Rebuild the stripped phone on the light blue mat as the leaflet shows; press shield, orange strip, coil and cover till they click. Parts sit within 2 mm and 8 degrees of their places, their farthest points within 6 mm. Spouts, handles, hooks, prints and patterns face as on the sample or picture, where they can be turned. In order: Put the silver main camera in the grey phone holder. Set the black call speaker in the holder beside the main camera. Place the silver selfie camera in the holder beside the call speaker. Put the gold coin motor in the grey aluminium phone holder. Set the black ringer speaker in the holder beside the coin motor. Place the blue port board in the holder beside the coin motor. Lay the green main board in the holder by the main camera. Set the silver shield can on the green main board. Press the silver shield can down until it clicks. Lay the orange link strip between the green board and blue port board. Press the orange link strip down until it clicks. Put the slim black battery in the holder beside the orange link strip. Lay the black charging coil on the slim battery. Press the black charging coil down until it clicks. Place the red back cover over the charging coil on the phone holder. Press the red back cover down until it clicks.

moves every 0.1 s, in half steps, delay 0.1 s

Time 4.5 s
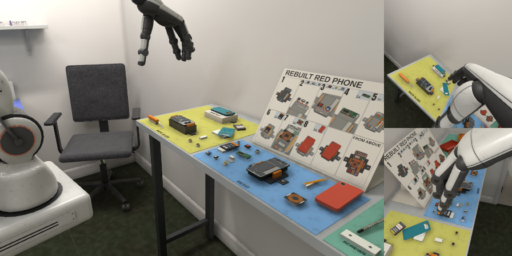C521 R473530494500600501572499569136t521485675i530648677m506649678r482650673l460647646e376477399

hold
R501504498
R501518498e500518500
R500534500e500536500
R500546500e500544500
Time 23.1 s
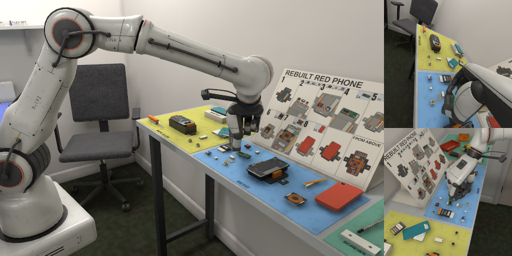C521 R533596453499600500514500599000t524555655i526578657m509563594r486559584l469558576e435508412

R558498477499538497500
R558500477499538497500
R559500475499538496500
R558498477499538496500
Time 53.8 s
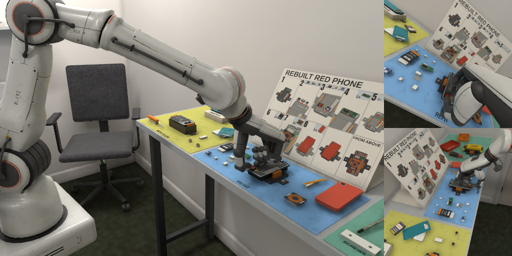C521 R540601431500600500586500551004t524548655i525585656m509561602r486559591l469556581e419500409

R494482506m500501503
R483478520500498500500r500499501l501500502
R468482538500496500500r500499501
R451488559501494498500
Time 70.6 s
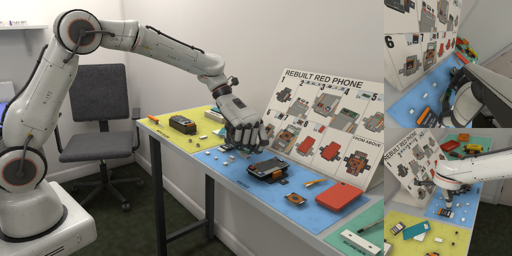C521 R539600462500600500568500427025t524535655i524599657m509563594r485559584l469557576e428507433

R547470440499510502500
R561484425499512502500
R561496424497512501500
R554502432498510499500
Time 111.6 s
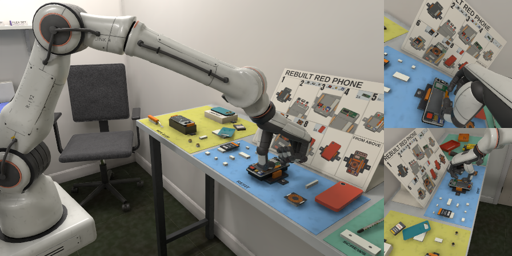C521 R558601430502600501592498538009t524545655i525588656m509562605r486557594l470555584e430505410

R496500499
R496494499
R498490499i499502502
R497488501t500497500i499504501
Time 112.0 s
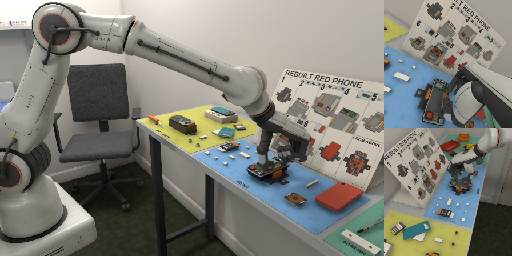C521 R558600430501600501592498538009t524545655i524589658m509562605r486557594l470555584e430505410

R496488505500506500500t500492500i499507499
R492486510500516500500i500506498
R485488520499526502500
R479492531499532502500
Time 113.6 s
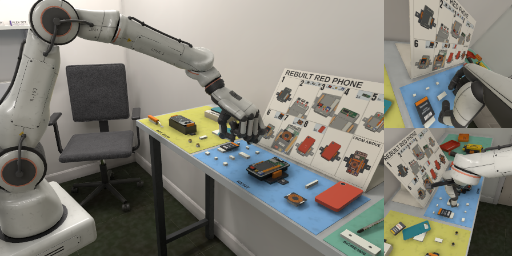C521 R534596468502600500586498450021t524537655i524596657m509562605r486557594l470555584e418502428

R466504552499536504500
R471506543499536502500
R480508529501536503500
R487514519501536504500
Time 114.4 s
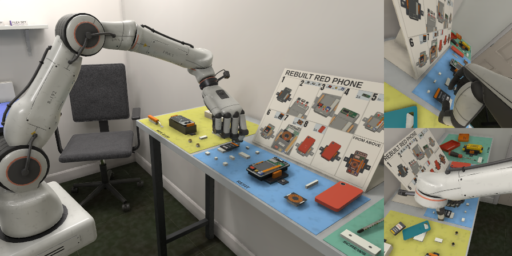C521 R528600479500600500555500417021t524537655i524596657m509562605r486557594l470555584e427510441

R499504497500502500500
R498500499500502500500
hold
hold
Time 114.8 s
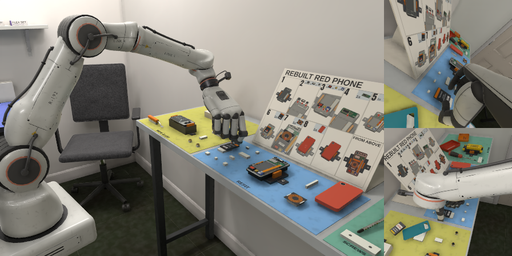C521 R528601479500600500554500416021t524537655i524596657m509562605r486557594l470555584e428510441

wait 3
R501498498
hold
hold
R501500498
R504508501
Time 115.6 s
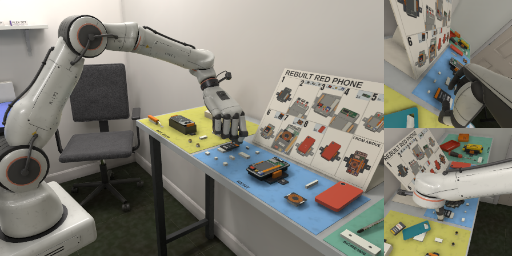C521 R528601479500600500555500416021t524537655i524596657m509562605r486557594l470555584e428511441

R509516503
R508518503
R504516501
R500510500
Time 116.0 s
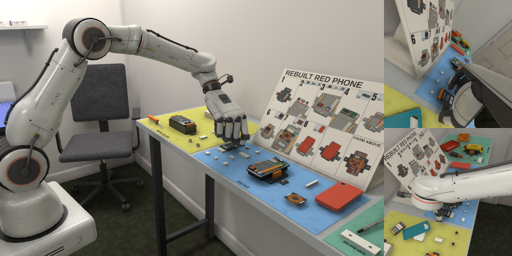C521 R530605480500600500555500416021t524537655i524596657m509562605r486557594l470555584e430512443

R498506499
hold
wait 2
Rt500508500i500495500
hold
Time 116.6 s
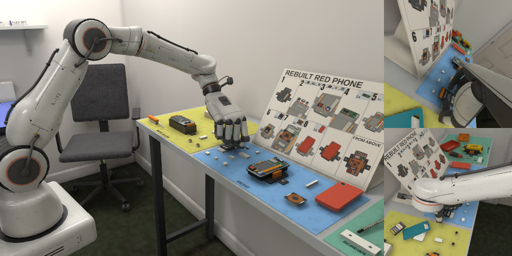C521 R530606480500600500555500416021t524537655i524596657m509562605r486557594l470555584e430512443

Ri500495500
Rt500499499i500498499
Rt500501498i501496498m500500498r500500498l500501498
Rt500502497i501495497m500499495r500500496l501500496
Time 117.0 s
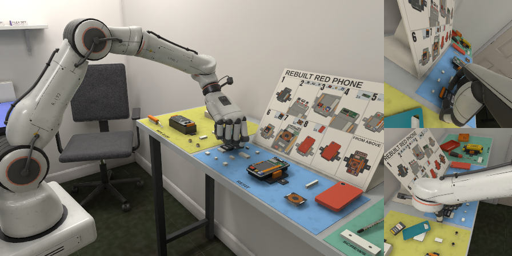C521 R530606480500600500555500416016t524541656i524594657m509562605r486557594l470555584e430512443

Ri501496498r500500496
Rt501504499m500500495r500500496l501501496
Rt501504499m500500495r500500496l501501496
Rr500501496
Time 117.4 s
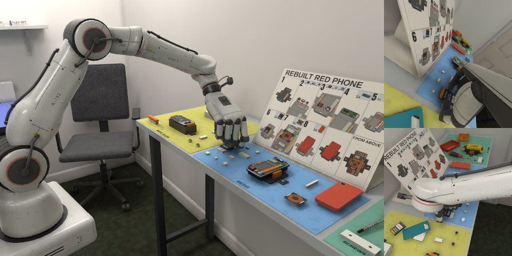C521 R530606480500600500555500416016t524540655i525593656m509561599r486557589l470556580e430512443

Rm500500496r500501496l500501497
R499494497m500500496r500501496l500501497
R499488497
R501474496m500501497r499502498l500501498
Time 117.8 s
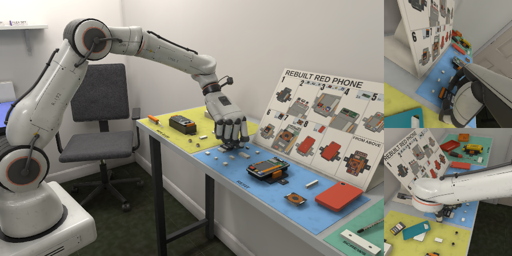C521 R530605479500600500555500416016t524540655i525593656m509561594r486558584l470558575e430512443

R503458491
R513454466
R529468434500498500500
R539486408499498502500
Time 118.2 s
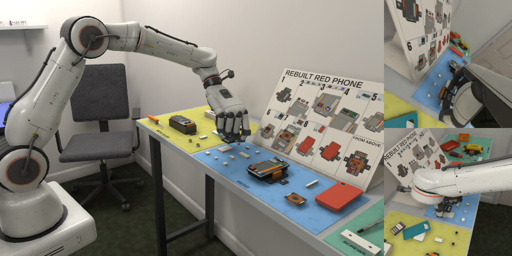C521 R532597475500600500555500416016t525540655i525593656m509562592r486559582l469558574e429510439

R542494400
R542498398
R542498398
R539500403498498499500
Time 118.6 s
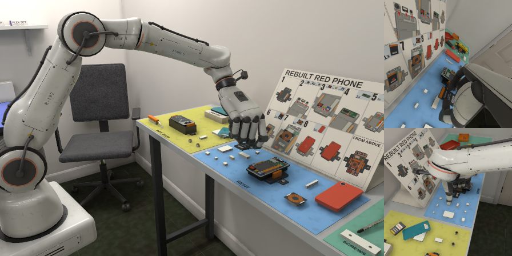C521 R541596453499600500556500417016t525540655i525593656m509562592r486560582l469558574e431508431

R535502413
R527504433
R516506457
R507508479
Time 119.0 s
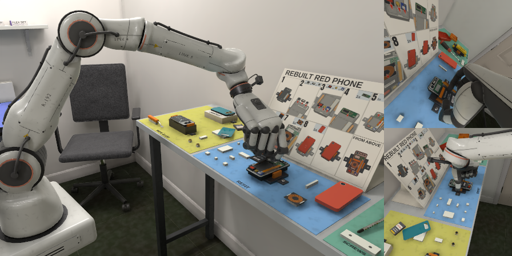C521 R549598436498600499556500417016t525540655i525593656m509562592r486560582l469558574e433508426

R503508492
R499506497498500499500
hold
R497498501
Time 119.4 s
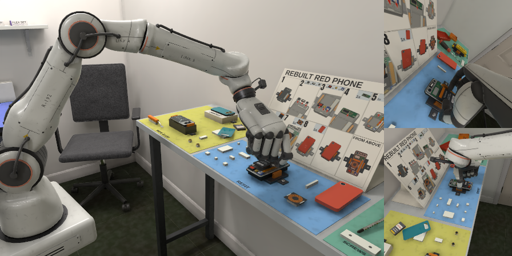C521 R549599435498600499556500417016t525540655i525593656m509562592r486560582l469558574e434509426

hold
hold
hold
R497502501492500493500
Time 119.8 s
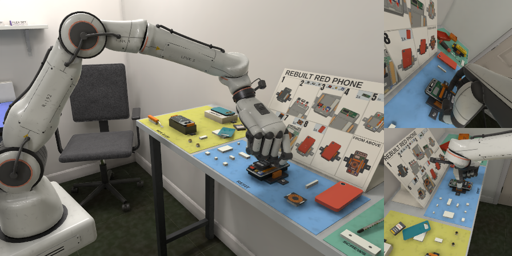C521 R549599435499600498556499417016t525540655i525593656m509562592r486560582l469558574e434509426

R495508503487500489500
R494506504490500492500
hold
hold
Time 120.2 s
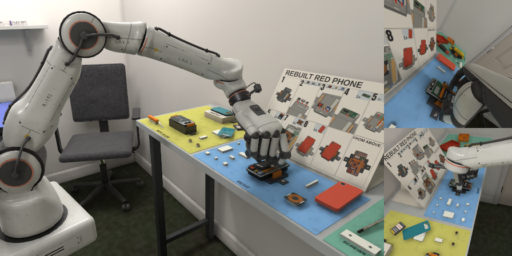C521 R549600435504600492556491418016t524540655i525593656m509562592r486560582l469558574e433509428

hold
hold
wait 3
R496500499
hold
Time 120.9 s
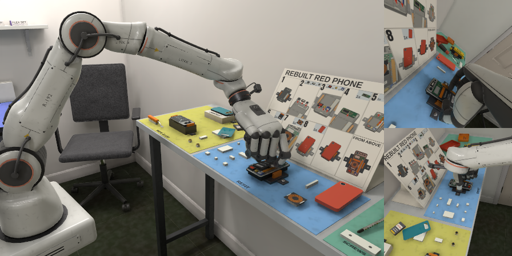C521 R549600435504600492556491418016t524540655i525593656m509562592r486560582l469558574e433509428

R498498499
hold
Rt500503499i500497499m500501500r500501499
Rt500501500i500499500m500501500r500500499
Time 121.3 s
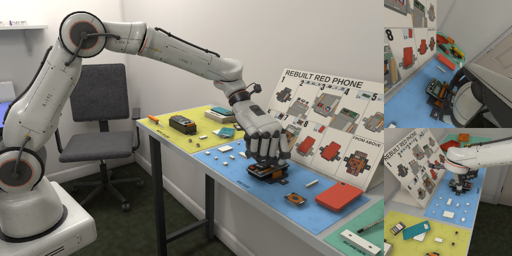C521 R549601435504600492556491418017t524540655i524593656m509563592r486560582l469558574e433509428

Rt500499500i500501500m500499500r500499500
Rt500498500i500502500m500499500r500500501
Rt500497500
Ri500502500m500500505r500499503l501498503
Rm500500509r500498506l500498505
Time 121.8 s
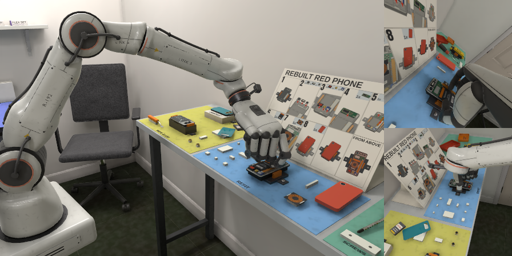C521 R549601435504600492556491418020t524538655i524595656m509562593r486559583l469558575e433509428

Rm500500509r500499506
Rm500500508r500500505
Rr500501504l501500502
Rm500500503r500500503l501500502
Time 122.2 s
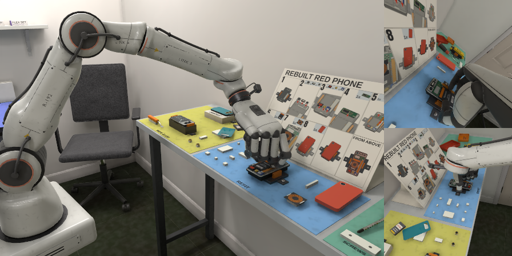C521 R549601435504600492556491418020t524537655i524596656m509562604r486558590l469556579e433509428

Rm500500502r500500503l500500502
R498492499r500499502l500500502
R499484496t499499500i499501500r500499502l500500502
R503478480502500501500l501500502
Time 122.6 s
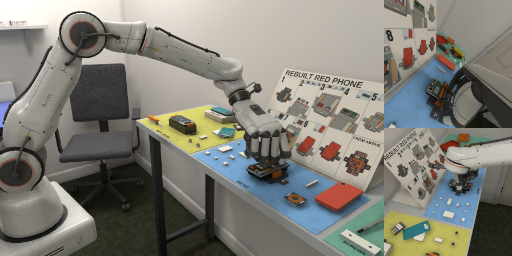C521 R549599434504600492556491418021t524537655i524596656m509562605r486557593l469556582e433508427

R508480458l501500502
R517486430504500501500t500499500i500501500
R522494408506500502500l500499501
R525498394506500502500l500499501
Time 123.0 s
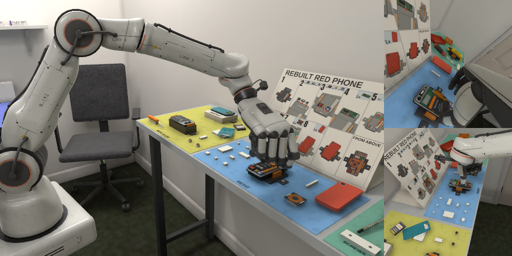C521 R553597421502600494556494417022t524536655i524597656m509562605r486557594l470556584e433508422

R524498396506500502500
R522500408506500502500
R518506422504500499500
R510512453503500499500
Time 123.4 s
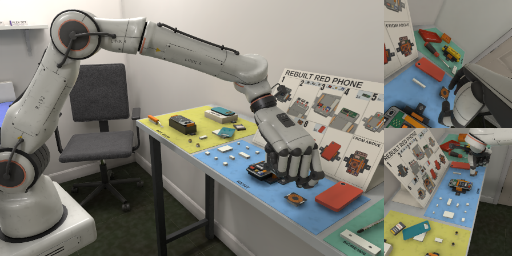C521 R558598401500600499556499417023t524536655i524598656m509562606r486557594l470555585e436508415

R503516478
R499514496500502500500
R498510499
hold
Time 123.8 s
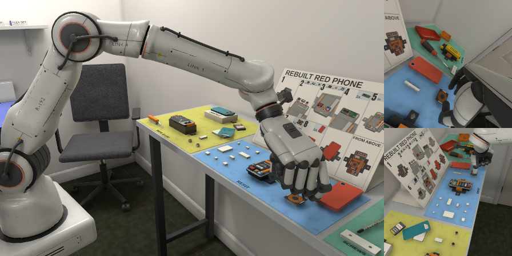C521 R559601398500600500556500417023t524536655i524598656m509562606r486557594l470555585e437509414

hold
hold
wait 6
R504508506
R508516509
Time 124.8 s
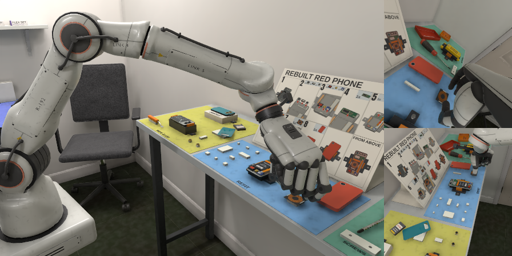C521 R559601398500600500556500417023t524536655i524598656m509562606r486557594l470555585e438510414

R506520506
R503514503
R499508502
R497506501
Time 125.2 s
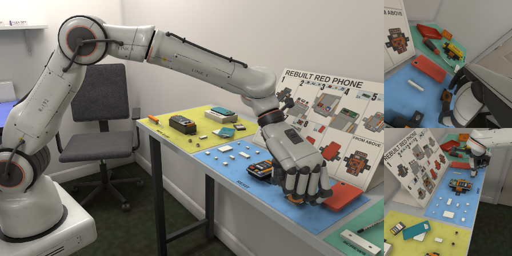C521 R561605400500600500556500417023t524536655i524598656m509562606r486557594l470555585e440511415

hold
hold
hold
Rt501506500i501495500
hold
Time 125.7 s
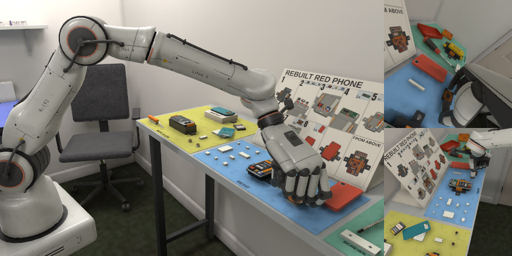C521 R561606400500600500556500417023t524536655i524597656m509562606r486557594l470555585e440511415

Ri500495500
Rt500499499i500499499
Rt499500498i500497498m500500497r500500497l501501498
Rm500500495r500500496l501501496
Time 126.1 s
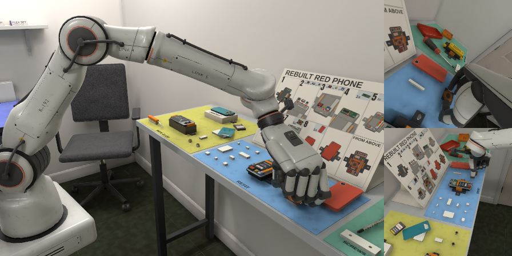C521 R561606400500600500556500417019t524538655i524594656m509562605r486557593l470555584e440511415

Rt500502499r500500496
Ri500498500m500500496r500500496l500500496
Rm500500496r500501497l500501497
hold
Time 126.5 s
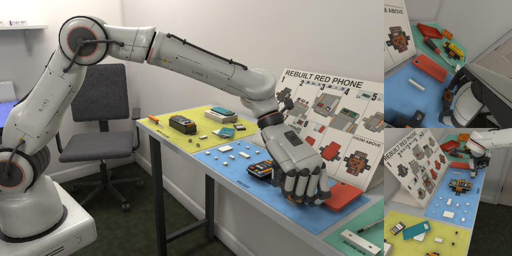C521 R561606400500600500556500417019t524538654i524594656m509562600r486557588l470556580e440511415

Rr499501498
R498494499
R498486499
R497472503
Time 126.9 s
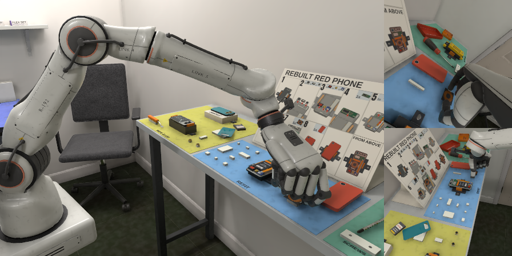C521 R561605400500600500556500417019t524538654i524594657m509562597r486558586l470557578e440511415

R497458509
R489456534
R475468570
R466484594
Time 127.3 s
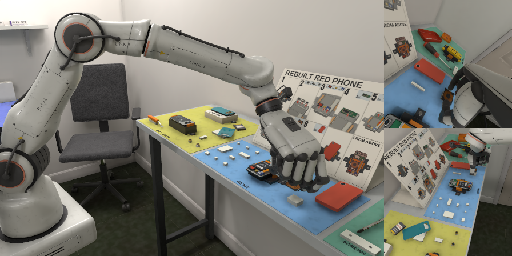C521 R558597408500600500556500417019t524538654i524594657m509562597r486558586l470557578e436509417

R465492604499500502500
R467498599
R470500589499498504500
R476504566
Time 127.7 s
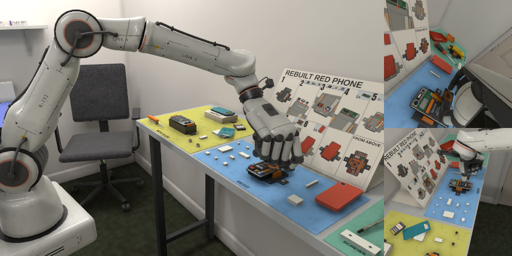C521 R551596429499600499556499417019t524538654i524594657m509562597r486558586l470557578e433508424

R484510541
R491512520
R496510505
R498506499
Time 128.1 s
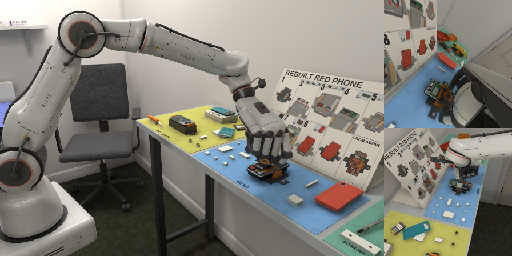C521 R549599435499600499556500417019t524538654i524594657m509562597r486558586l470557578e433509426

hold
hold
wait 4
R498502499
R498506499
